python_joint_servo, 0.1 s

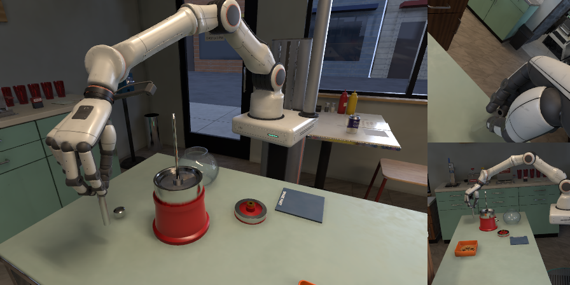R joints 7 47 67 27 45 -74, 848 12 164, 4 3 -100, 86 51 5, 4, tips 21 52 176, 34 76 178, 9 78 178, -14 58 81, -31 59 74. Torso joints 589. Base. Camera 1019 505 450, -70 -61 -38, -65 76 -1
arm.servo_j([0.121, 0.821, 1.169, 0.466, 0.794, -1.297])
arm.gripper.move(0.004)
arm.move_thumb(0.021, 0.052, 0.176)
arm.move_index(0.034, 0.076, 0.178)
arm.move_middle(0.009, 0.078, 0.178)
arm.move_ring(-0.014, 0.058, 0.081)
arm.move_little(-0.031, 0.059, 0.074)
torso.move(0.589)
base.move(0.000, 0.000, 0.000)

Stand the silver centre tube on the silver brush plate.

arm.servo_j([0.113, 0.738, 1.185, 0.392, 0.864, -1.255])
arm.gripper.move(0.000)
arm.move_thumb(0.022, 0.064, 0.173)
arm.move_index(0.032, 0.070, 0.176)
arm.move_middle(0.009, 0.073, 0.175)
arm.move_ring(-0.015, 0.060, 0.079)
arm.move_little(-0.031, 0.059, 0.072)
